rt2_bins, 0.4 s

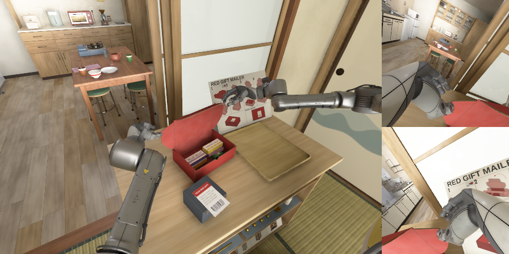R 769 -133 219, 18 85 -50, 98 -20 0, 28, tips 15 29 134, 26 73 135, 7 73 135, -11 44 71. L 736 269 220, 26 -82 -50, -95 -30 0, 28, tips 15 -28 134, 25 -72 136, 6 -72 135, -11 -44 71. Base. Camera 195 460 667, 67 -44 -60, -54 -84 1

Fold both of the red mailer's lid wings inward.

0 124 150 115 128 128 128 221 129 132 128 128 124 128 128 124 128 128 128 128 128 105 114 128 129 126 228 129 122 128 128 134 128 128 133 128 128 128 128 128 128 128
